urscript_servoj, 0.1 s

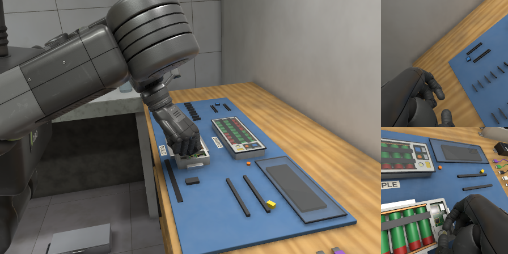R joints 124 12 -111 115 -94 86 -33, 429 -16 39, -6 19 -98, 70 -69 -18, 1, tips 17 34 106, 18 56 108, 6 43 68, -10 41 60, -21 40 55. L joints 146 89 -113 108 87 -76 17, 459 458 164, 0 0 -100, -100 4 0, 8, tips 17 -30 106, 18 -64 108, 7 -43 74, -9 -40 66, -22 -39 59. Torso joints 169. Base. Camera 330 -665 407, 17 90 -41, 98 -21 -5
servoj([2.1697, 0.2122, -1.9375, 2.0067, -1.6493, 1.4957, -0.5740]) # right
rq_move(253) # right
set_thumb([0.017, 0.034, 0.106]) # right
set_index([0.018, 0.056, 0.108]) # right
set_middle([0.006, 0.043, 0.068]) # right
set_ring([-0.010, 0.041, 0.060]) # right
set_little([-0.021, 0.040, 0.055]) # right
servoj([2.5545, 1.5604, -1.9730, 1.8820, 1.5166, -1.3299, 0.2932]) # left
rq_move(234) # left
set_thumb([0.017, -0.030, 0.106]) # left
set_index([0.018, -0.064, 0.108]) # left
set_middle([0.007, -0.043, 0.074]) # left
set_ring([-0.009, -0.040, 0.066]) # left
set_little([-0.022, -0.039, 0.059]) # left
set_torso([0.169])
set_base([0.000, 0.000, 0.0000])

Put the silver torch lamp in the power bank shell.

servoj([2.1635, 0.2185, -1.9392, 2.0058, -1.6562, 1.4870, -0.5845]) # right
rq_move(255) # right
set_thumb([0.017, 0.036, 0.106]) # right
set_index([0.019, 0.054, 0.107]) # right
set_thumb([0.018, -0.030, 0.106]) # left
set_index([0.018, -0.063, 0.108]) # left
set_middle([0.007, -0.043, 0.073]) # left
set_little([-0.021, -0.039, 0.059]) # left
set_base([0.000, 0.000, -0.0003])
